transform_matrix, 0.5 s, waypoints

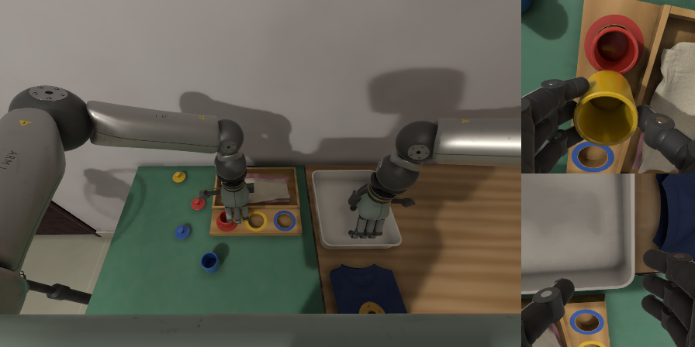R 411 -276 174, 0 1 -100, -100 -1 0, 59, tips 0 -39 145, 23 38 147, 0 38 146, -23 37 146. L 471 71 122, 0 1 -100, 99 11 0, 46, tips 0 31 144, 23 -25 146, 0 -33 147, -23 -24 146. Base. Camera 129 -2 799, 58 0 -82, 0 -100 0
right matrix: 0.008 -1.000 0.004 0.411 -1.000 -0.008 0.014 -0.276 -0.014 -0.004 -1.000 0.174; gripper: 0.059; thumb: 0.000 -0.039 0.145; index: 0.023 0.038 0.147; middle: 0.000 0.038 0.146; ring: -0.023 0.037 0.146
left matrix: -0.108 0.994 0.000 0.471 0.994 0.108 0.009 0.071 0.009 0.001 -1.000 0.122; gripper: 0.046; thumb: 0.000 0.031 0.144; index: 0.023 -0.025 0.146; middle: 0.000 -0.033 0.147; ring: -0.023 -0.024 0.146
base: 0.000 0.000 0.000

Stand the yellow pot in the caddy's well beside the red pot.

right matrix: 0.008 -1.000 0.004 0.410 -1.000 -0.008 0.015 -0.277 -0.014 -0.004 -1.000 0.173; ring: -0.023 0.038 0.146
left matrix: -0.100 0.995 0.006 0.474 0.995 0.100 0.003 0.013 0.002 0.006 -1.000 0.091; gripper: 0.031; thumb: 0.000 0.019 0.141; index: 0.023 -0.021 0.145; middle: 0.000 -0.020 0.144; ring: -0.023 -0.022 0.145
